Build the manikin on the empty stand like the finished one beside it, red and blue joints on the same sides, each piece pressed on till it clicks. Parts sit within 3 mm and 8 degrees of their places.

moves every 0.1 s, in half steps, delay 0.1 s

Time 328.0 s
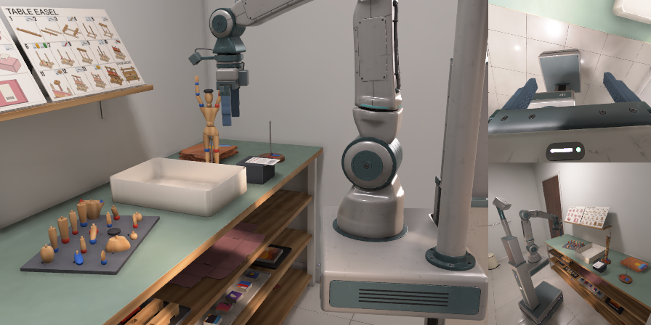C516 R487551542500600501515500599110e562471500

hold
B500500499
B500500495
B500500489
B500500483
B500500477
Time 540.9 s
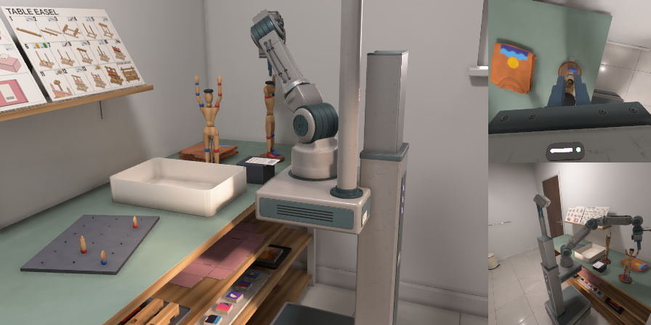C516 R528545765504597524598500481014e517500664

R502484495
R499472479
R491466462
R478466435
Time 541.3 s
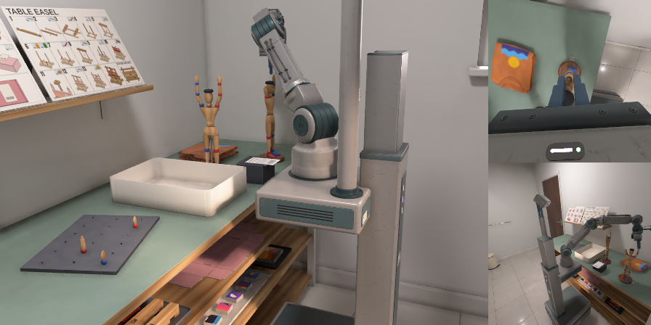C516 R528542763504597524598500481013e517498662

R465474413
R449486394499498498500e479444391
R439498383497496499500e488446382
R433508379497496499500
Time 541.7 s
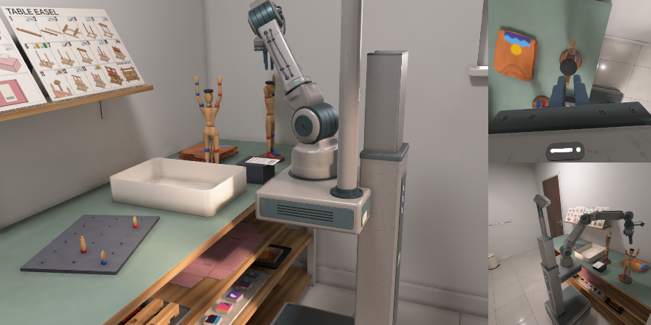C516 R521536746504597525598500481013e514488645

R434514376497496499500
R432520377496494500500
R429524379496492500500
R429526379496492500500
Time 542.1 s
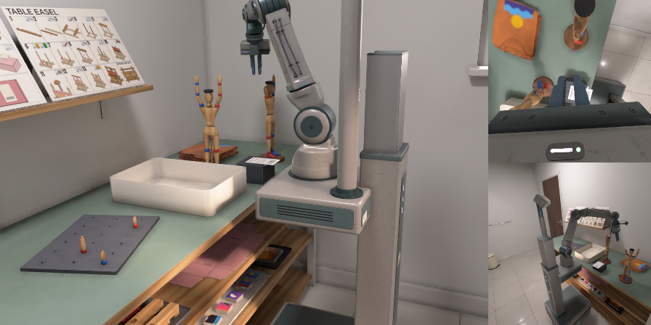C516 R507539721503597523599500485013e518477621

R427528380494492501500
R428530382494490501500
R428534382494490501500
R428534382494490501500
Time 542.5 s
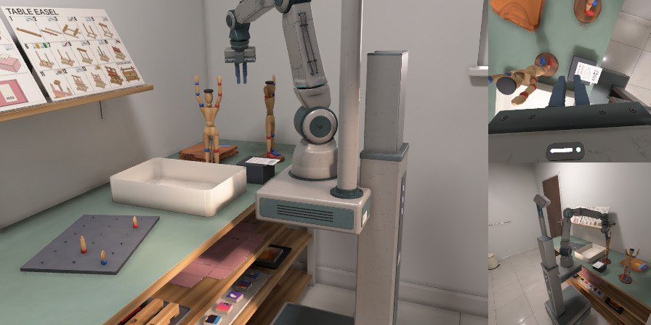C516 R492546696502598520600500491013e534472609

R428534382494490501505
R427536384496490500500
R429538383496490500500
R429540383494490501500
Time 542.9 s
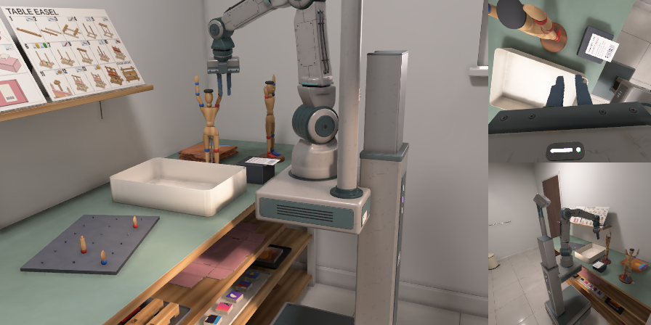C516 R477553672500599517600500498018e543471609

R427542384494490501500
R428542386494490501500
R428542386493490499500e443508454
R430542387493490499500e436512446
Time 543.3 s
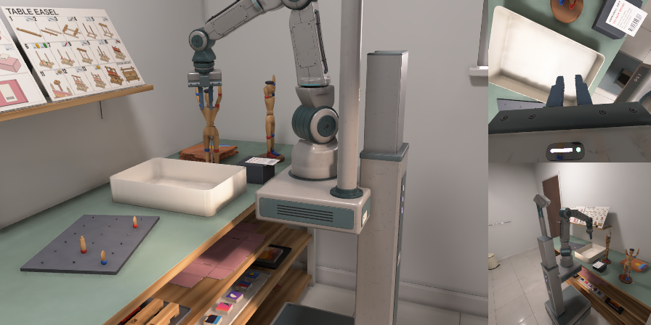C516 R461562647499599514600500506018e536472605

R428544386496490500500
R428546388496490500500
R428546388494490501500
R428546388494490501500
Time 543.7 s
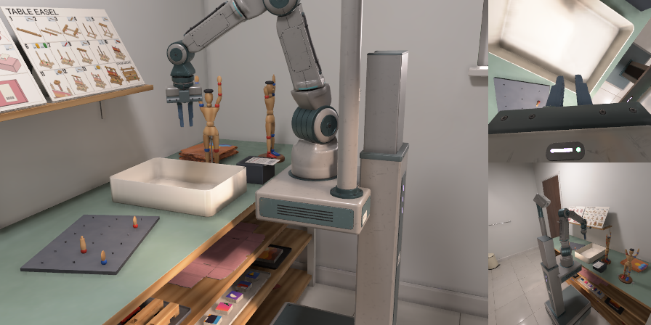C516 R446571623499599510599499513018e522475593

R428546388494490501500
R427548389494490501500
R428550391496490500500e435548443
R428550391496490500500e437554442
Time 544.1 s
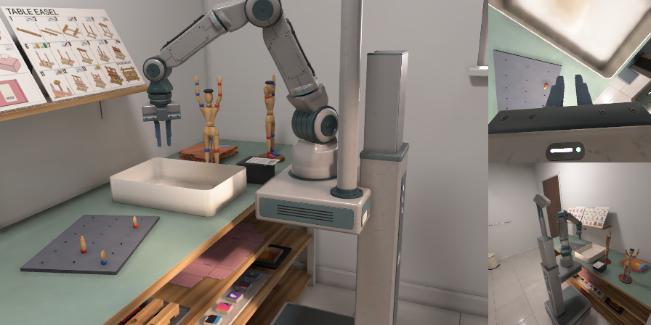C516 R431581600499600506598500520018e508482582

R428550388496490500500
R428550392494490501500
R428552392496492500500
R429554394496494500500
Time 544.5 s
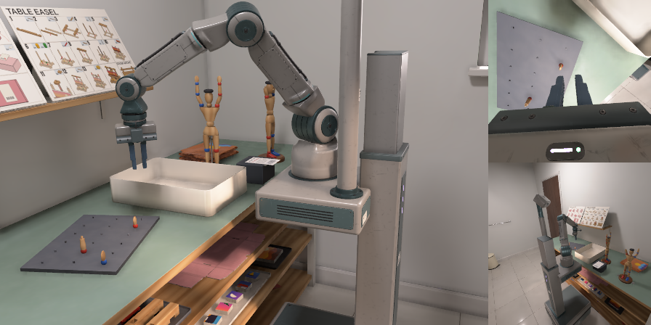C516 R416591576500600503596500527018e495494570

R428558392496494500500
R428558397496494502500
R429558399498496501500
R435558407498498501500
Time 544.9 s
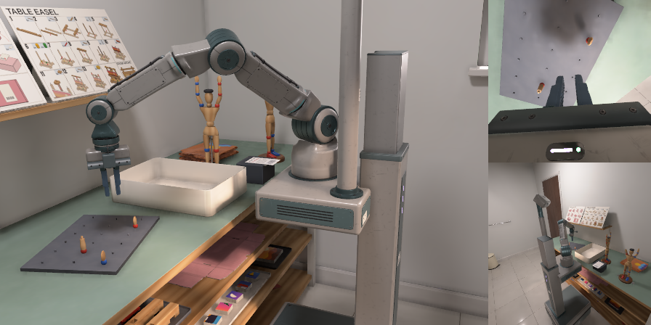C516 R401603554500600501595500531018e482512562

R444556420498498501500
R455548439
R468540456
R481532474
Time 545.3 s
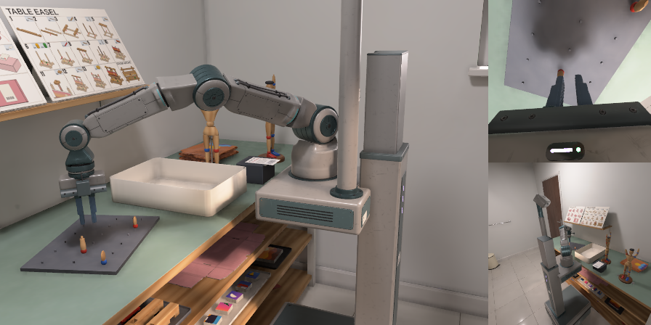C516 R390615536501600501594499533018e472534557

R488522488
R494510496
hold
hold
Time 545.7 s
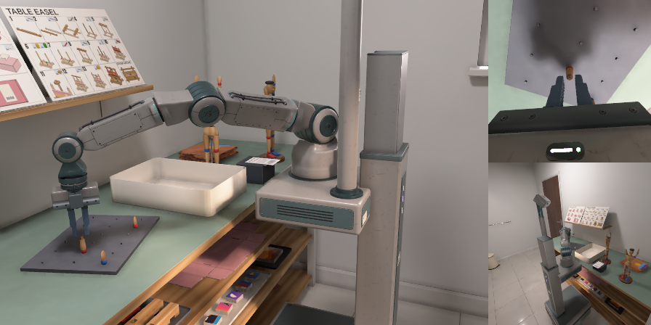C516 R387620532500600500594500533018e469542557

hold
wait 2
R499498503
hold
hold
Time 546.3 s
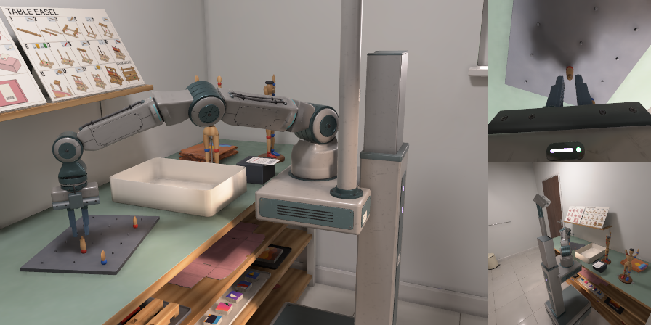C516 R387620532500600500594500533018e469542557

hold
R500510500
R500520500
R501518502
R501508502500500500482
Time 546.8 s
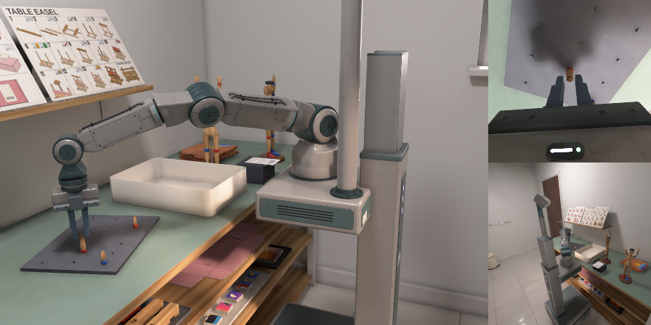C516 R386622533500600500594500533018e468543557

hold
hold
hold
R502498499
R502492499
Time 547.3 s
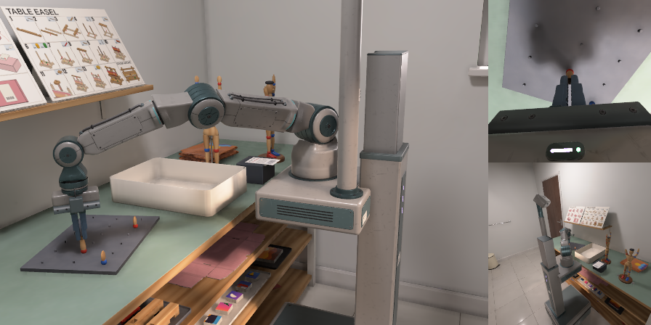C516 R386623533500600500594500533005e468543557

R501482502
R507470510
R516460524
R530450543e530422499
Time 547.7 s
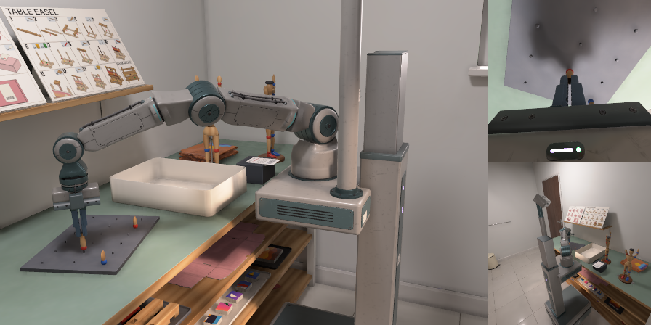C516 R387620533500600500594500533005e469540557

R542446564
R555440582
R565436598
R572436608
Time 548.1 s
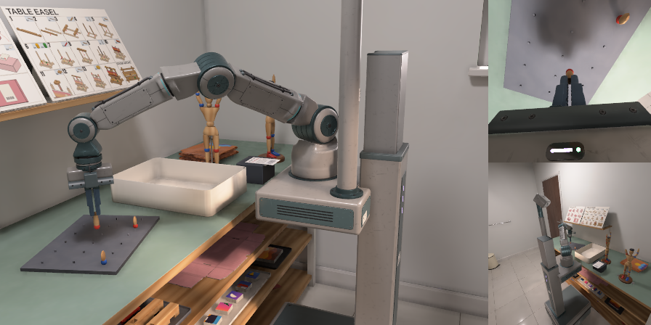C516 R395609546499600500594501533005e477521559

R575440610
R574442613
R575442615
R575444615e563430552
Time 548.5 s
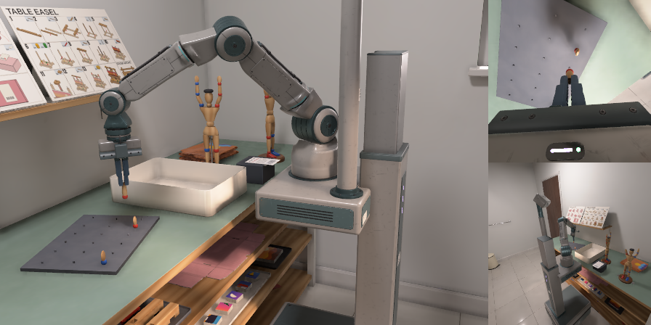C516 R411596568499600500594501533005e490499569

R575446615e563438552
R574448613
R573448616
R574450617
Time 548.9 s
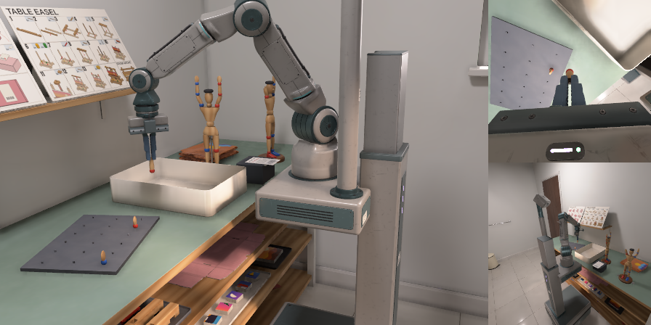C516 R427585592499600500594501533005e504485580

R574450617
R574450617
R574450617
R574452617
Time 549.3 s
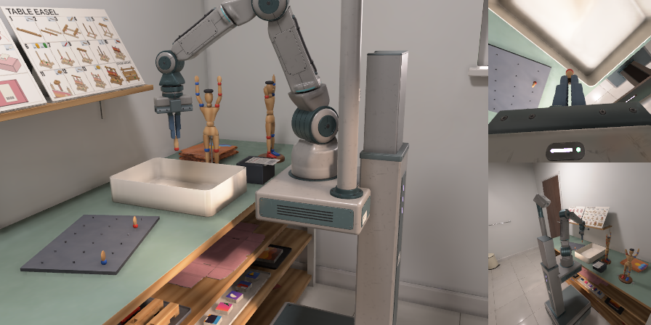C516 R442575616500600500594500533005e518477593

R573454616
R574454617
R574454617
R574456617
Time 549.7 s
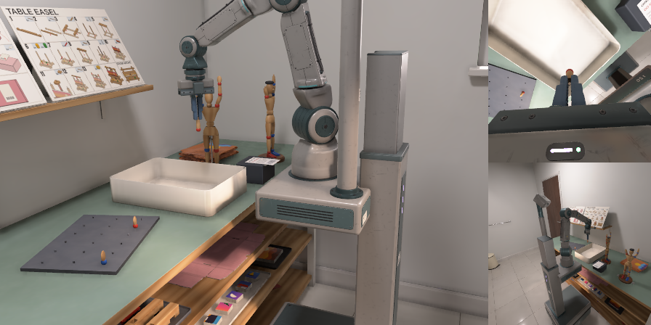C516 R458565640500600500594500533005e530473603

R572458618
R572460618
R572460618
R574460617e469504510
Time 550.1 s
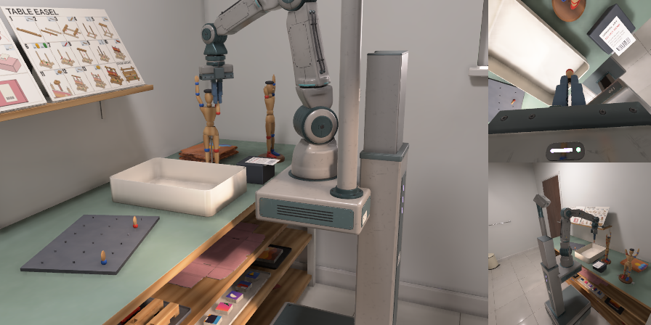C516 R474556665500600500594500533005e536472608

R573462620500500500500
R571464619
R572466623
R572468623
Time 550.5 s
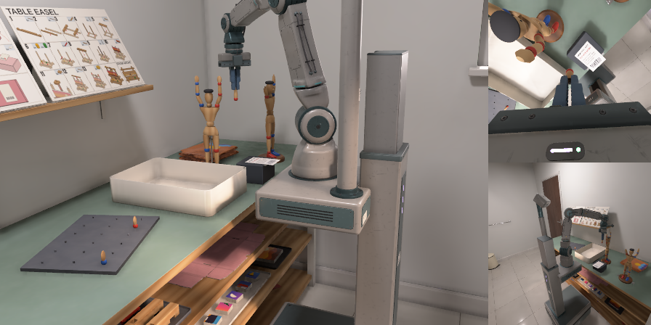C516 R490548690500600500594500533005e527474612

R572470623
R570472624
R570476624
R562484615
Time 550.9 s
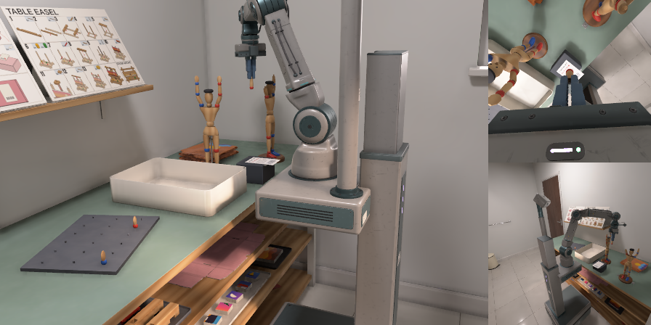C516 R505541716500600500594500533005e515480629

R551492602e491552602
R539502581
R526510563
R513512540
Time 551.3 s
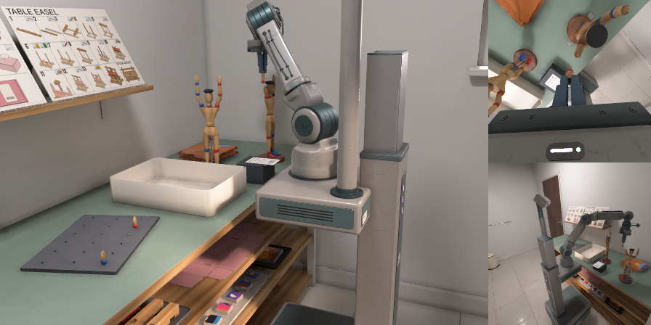C516 R516539737500600500594500533005e513491650

R504510522
R500506509
hold
R500500500
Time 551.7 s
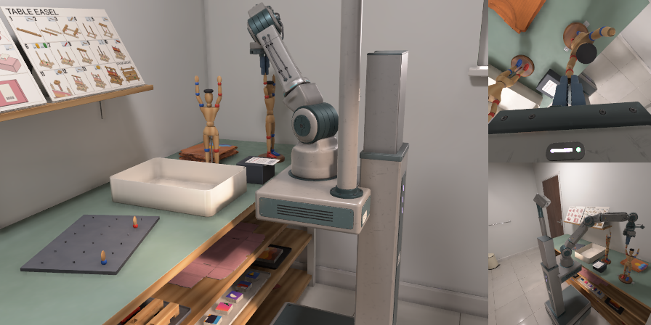C516 R518541743500600500594500533005e514495656

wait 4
R501500497
hold
hold
hold
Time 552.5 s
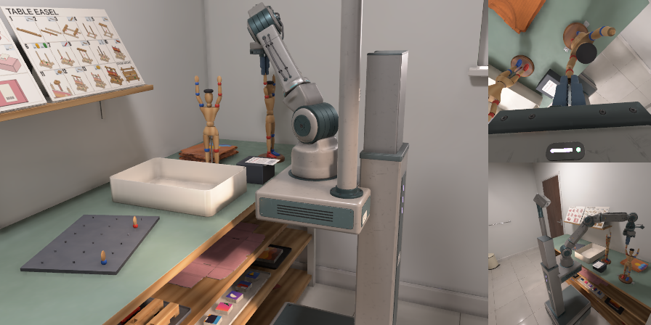C516 R518541743500600500594500533005e514494656

R500504500
R501506502
R498508501
R500510500
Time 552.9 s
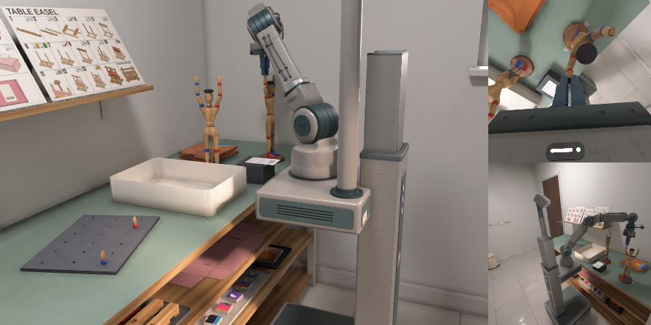C516 R518542743500600500594500533005e514495656

R500512500
R500516500
R500524500
R500530500
